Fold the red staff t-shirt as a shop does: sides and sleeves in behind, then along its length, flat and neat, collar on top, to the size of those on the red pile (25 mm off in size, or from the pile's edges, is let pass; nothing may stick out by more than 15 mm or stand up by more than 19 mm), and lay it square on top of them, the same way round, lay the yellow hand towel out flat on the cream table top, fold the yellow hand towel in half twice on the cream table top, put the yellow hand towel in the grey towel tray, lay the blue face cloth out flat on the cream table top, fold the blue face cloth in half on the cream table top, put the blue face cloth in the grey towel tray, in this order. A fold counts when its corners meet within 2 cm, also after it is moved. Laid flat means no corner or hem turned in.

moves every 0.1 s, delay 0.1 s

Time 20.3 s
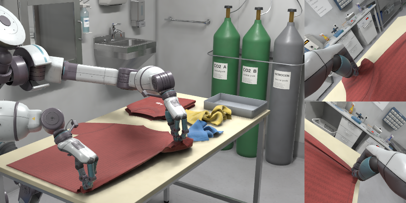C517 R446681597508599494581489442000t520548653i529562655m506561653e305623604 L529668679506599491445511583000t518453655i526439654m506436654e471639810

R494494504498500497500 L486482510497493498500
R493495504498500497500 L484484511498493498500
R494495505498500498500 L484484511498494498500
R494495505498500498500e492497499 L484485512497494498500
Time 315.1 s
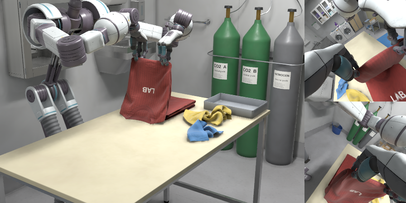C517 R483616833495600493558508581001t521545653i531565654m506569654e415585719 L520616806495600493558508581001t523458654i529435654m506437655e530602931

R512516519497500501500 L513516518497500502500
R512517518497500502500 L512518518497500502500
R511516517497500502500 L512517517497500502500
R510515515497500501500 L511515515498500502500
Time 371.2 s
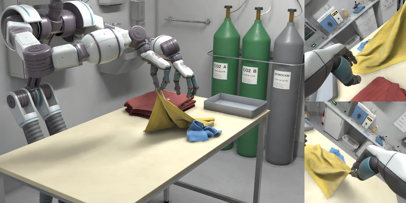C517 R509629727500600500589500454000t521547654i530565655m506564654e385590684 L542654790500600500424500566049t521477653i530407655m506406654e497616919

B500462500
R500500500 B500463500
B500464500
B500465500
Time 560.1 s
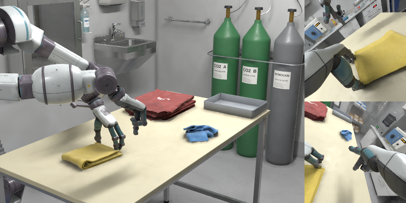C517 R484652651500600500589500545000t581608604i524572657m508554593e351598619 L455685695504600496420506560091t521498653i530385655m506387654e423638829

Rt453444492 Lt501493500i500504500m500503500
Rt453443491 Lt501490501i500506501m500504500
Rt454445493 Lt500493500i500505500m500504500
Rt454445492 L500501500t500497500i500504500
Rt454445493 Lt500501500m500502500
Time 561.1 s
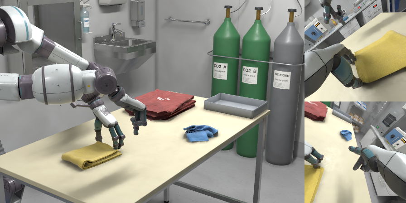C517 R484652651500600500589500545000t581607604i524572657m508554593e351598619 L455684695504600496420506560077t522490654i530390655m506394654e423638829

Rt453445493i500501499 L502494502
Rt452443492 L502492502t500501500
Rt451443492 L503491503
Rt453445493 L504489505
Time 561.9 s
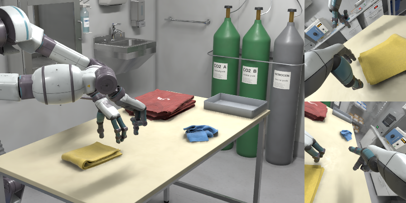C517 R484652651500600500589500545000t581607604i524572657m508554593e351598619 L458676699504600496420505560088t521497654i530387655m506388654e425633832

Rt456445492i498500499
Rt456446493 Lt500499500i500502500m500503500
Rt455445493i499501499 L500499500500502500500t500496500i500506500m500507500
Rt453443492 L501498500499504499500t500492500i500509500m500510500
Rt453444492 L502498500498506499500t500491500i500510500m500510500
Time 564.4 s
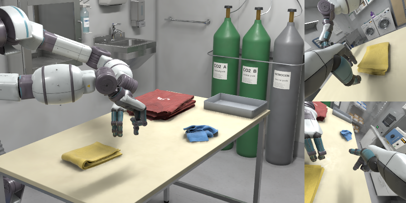C517 R484652651500600500589500545000t574604611i524573657m508554593e351598619 L467671695498593464506536593048t521476653i530408655m506408654e428618842

Rt462449485 L503503496495510501500
Rt463449486i498499499 L502505497496509501500
Rt461448488i498499499 L502504496496508501500
Rt458447493 L502504496496508502500
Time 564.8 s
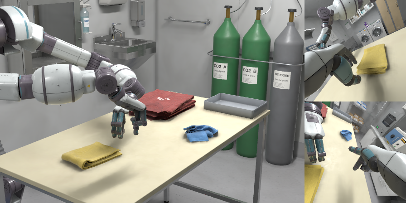C517 R484652651500600500589500545000t581607604i524572657m508554593e351598619 L467672693491590458518543589048t521476653i530408655m506408654e427625837

Rt457446493i497500499 L502504496496508502500e501509485
Rt456446493 L502505496496508502500
Rt456446494i498501499 L502504496497507501500
Rt456446494i498501499 L501506496497507501500
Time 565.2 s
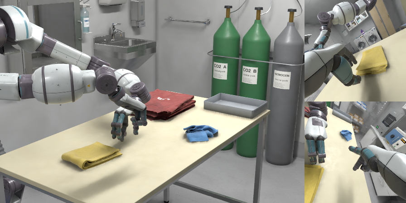C517 R484652651500600500589500545000t581608604i524571657m508554593e351598619 L468674692483587454527549583048t521476653i530408655m506408654e427630831

Rt454444492 L502504496496507502500
Rt454443492 L501504496496508502500
Rt455445493 L502504496497507501500
Rt455445493i499501499 L502504495497507501500
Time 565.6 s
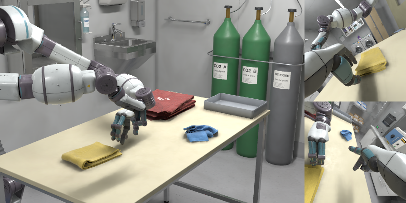C517 R484652651500600500589500545000t581608604i524571657m508554593e351598619 L468676690476584451535554576048t521476653i530408655m506408654e427635824

Rt455445493 L502505496497507502500
Rt453443492 L501504496497507502500
Rt453443492 L501504496497506502500
Rt454445493 L501505496497506502500
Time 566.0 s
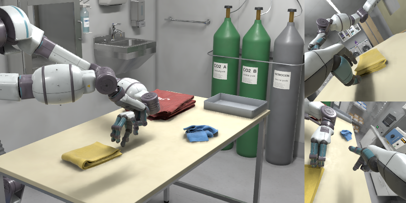C517 R484652651500600500589500545000t581607604i524571657m508554593e351598619 L468677688469581450541559569048t521476653i530408655m506408654e428637815

Rt454445493 L501505496497507501500
Rt454444492 L502504496497507501500
Rt452443492 L501504496498505501500
Rt452443491i500502500 L500503497499503501500
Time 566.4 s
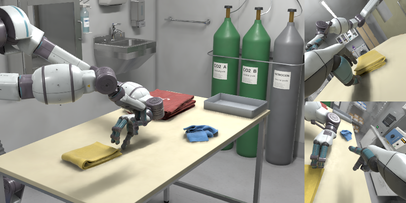C517 R484652651500600500589500545000t581607604i524571657m508554593e351598619 L469679686462577449546564562048t521476653i530408655m506408654e429639807

Rt453445493
Rt452443492
Rt453445493 L500500500500500500500
Rt452443492
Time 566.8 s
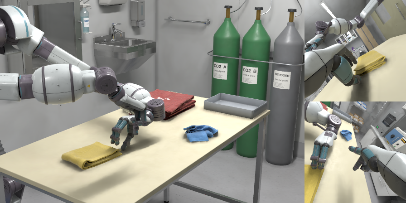C517 R484652651500600500589500545000t581607604i524571657m508554593e351598619 L469679686461577449547564561048t521476653i530408655m506408654e429639804

Rt451443491
Rt453444492 L500501499
Rt453444492 L500501498
Rt453445493 L500501497
Rt453445493 L500501495
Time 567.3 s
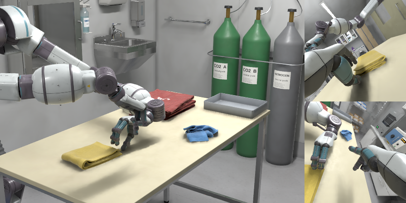C517 R484652651500600500589500545000t581607604i524571657m508554593e351598619 L469680685461577449547564561048t521476653i530408655m506408654e429640803

Rt453444492 L499502494
Rt453444493 L498502494
Rt453445493 L498501496e502499499
Rt453445493 L497500496e502498500
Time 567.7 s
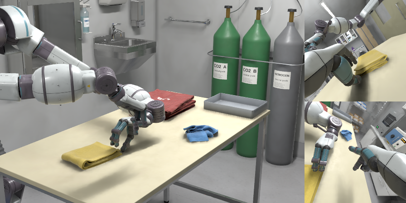C517 R484652651500600500589500545000t581607604i524571657m508554593e351598619 L468680683461577449547564561048t521476653i530408655m506408654e429640801

Rt451443491 L497500496
Rt451443492 L496500496
Rt452445493 L497500497
Rt455446490 L498499498
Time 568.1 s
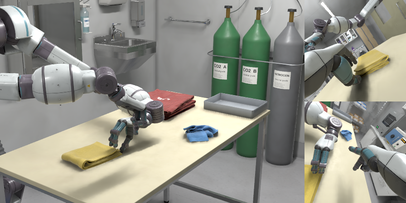C517 R484652651500600500589500545000t579606606i524572657m508554593e351598619 L467680681461577449547564561048t521476653i530408655m506408654e429640801

Rt459447485i500500499 L499497498
Rt461448485i499500499 L499496499
Rt460447484 L500495499
Rt460447484i499499499 L499496499
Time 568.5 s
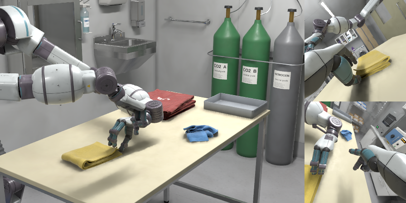C517 R484652651500600500589500545000t574604611i524573657m508554593e351598619 L466679680461577449547564561048t521476653i530408655m506408654e429640801

Rt463449486i498499499 L499496498
Rt461447485i498499499 L498495497
Rt459447487i498499499 L498494497
Rt458446492 L498495498
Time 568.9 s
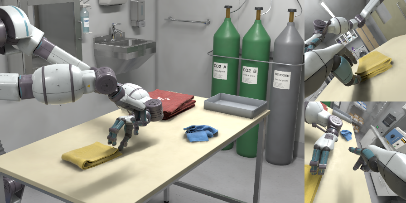C517 R484652651500600500589500545000t580607605i524572657m508554593e351598619 L466677680461577449547564561048t521476653i530408655m506408654e429639802

Rt457446493i497500499 L498496498
Rt455444493 L499497498
Rt456446494i498501499 L499498498
Rt456445493i498501499
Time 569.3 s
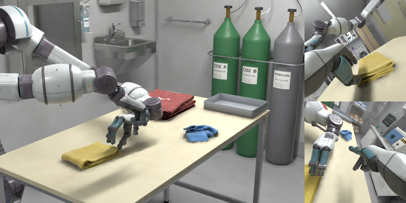C517 R484652651500600500589500545000t581608604i524571657m508554593e351598619 L465675679461577449547564561048t521476653i530408655m506408654e430639802

Rt456446494i498501499 L500499500
Rt455445494
Rt454443492
Rt455445493i499501499
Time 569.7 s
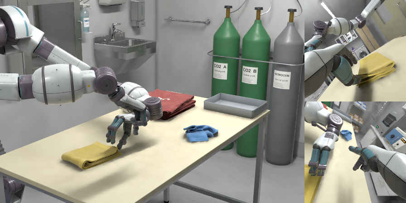C517 R484652651500600500589500545000t581608604i524571657m508554593e351598619 L465675679461577449547564561048t521476653i530408655m506408654e430639802

Rt455445493 L499501499
Rt455445493 L498501497
Rt455445493 L497502496
Rt453443492 L497502496
Rt452443492 L497503496
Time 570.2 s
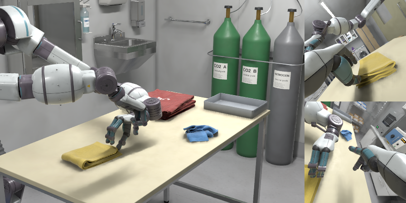C517 R484652651500600500589500545000t581608604i524571657m508554593e351598619 L464676677461577449547564561048t521476653i530408655m506408654e429639801

Rt454445493 L497503496
Rt454444492 L497503497
Rt454445493i500502500 L498502498
Rt452443492 L499502498
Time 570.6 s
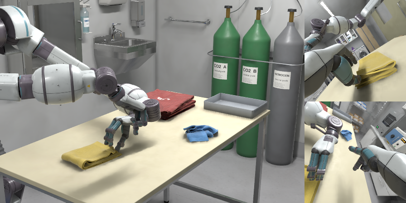C517 R484652651500600500589500545000t581608604i524571657m508554593e351598619 L463677676461577449547564561048t521476653i530408655m506408654e429640800

Rt452443492
Rt453445493
Rt453445493
Rt453445493
Rt452443492 Lt500499500i500501500m500501500
Rt453444492 L501501501t500496500i500504500m500504500
Rt453444493 L502502502t500495500i500505500m500505500
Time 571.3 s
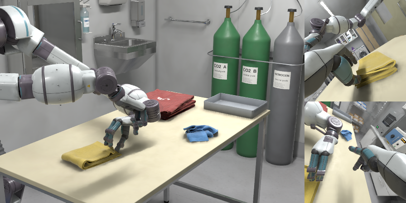C517 R484652651500600500589500545000t581607604i524571657m508554593e351598619 L463677675461577449547564561047t522476653i530408655m506408654e429641800

Rt453444492 L502503503i500505500m500505500
Rt453445493 L502504503t500497500i500505500m500505500
Rt453445493 L502504503t500497500i500505500m500504500
Rt451443491 L502503503i500505500m500505500
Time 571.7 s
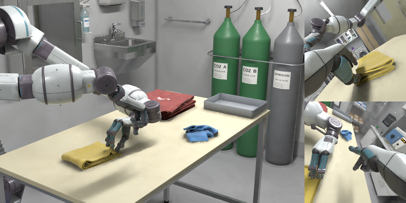C517 R484652651500600500589500545000t581607604i524571657m508554593e351598619 L464679677461577449547564561035t522471653i530415655m506415654e429641800

Rt453444493 L502503503t500497500i500505500m500505500
Rt453445493 L502503503t500497500i500505500m500505500
Rt452445493 L502503502t500497500i500505500m500505500
Rt451443491 L503503502t500497500i500505500m500505500e503497500
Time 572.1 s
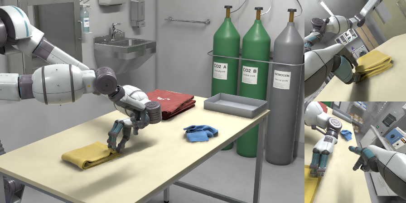C517 R484652651500600500589500545000t581607604i524571657m508554593e351598619 L465680678461577449547564561025t522467653i530421655m506421654e428641800

Rt453444489 L502502502t500497500i500505500m500505500
Rt459448486i500500499 Lt499497500i500505500m500505500
Rt459447484i499500499 Lt499497500i500505500m500505500
Rt462449486 Lt500497501i500506500m500505500
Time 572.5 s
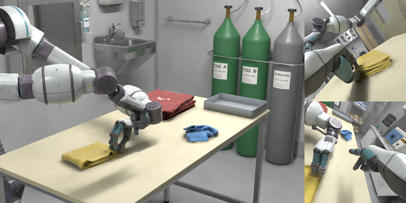C517 R484652651500600500589500545000t574604612i524573657m508554593e351598619 L465680679461577449547564561014t521463653i530428655m506428654e429640800

Rt462448485i499499499 Lt500496501i500506500m500505500
Rt461448488i498499499 Lt500495500i500506500m500505500
Rt456445491 Lt500494500i500506500m500505500
Rt457446494 Lt500494500i500506499m500505500
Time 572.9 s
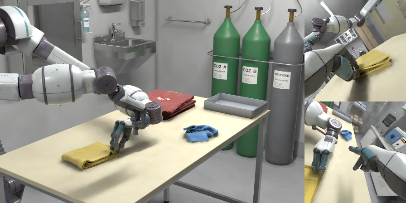C517 R484652651500600500589500545000t581608604i524572657m508554593e351598619 L465680679461577449547564561003t521458653i530435655m506434655e429640800

Rt456445493 Lt500494500m500505500
Rt456446494 Lt500493499
Rt454444492i498501499 Lt500492499
Rt454444492 Lt500494498i500505498
Rt455445493i499501499 Lt501490497i499508497m500502499
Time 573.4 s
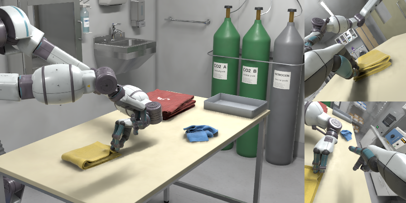C517 R484652651500600500589500545000t581608604i524572657m508554593e351598619 L465680679461577449547564561000t521454654i530436655m506439655e429640800

Rt455445493 L500499500t502486495i499511496m500504498
Rt455445493 L500497500t502485496i499512496
Rt453443492 L501495501t502486496
Rt454444492 L502494501
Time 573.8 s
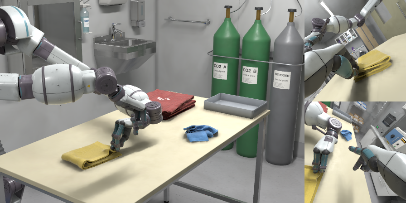C517 R484652651500600500589500545000t581608604i524572657m508554593e351598619 L465680679461577449547564561000t520451653i530436655m506441654e429640800

Rt454445493 L502493501
Rt454445492 L502492501
Rt454445493 L502492502t503488496
Rt454445493i500501500 L501493501
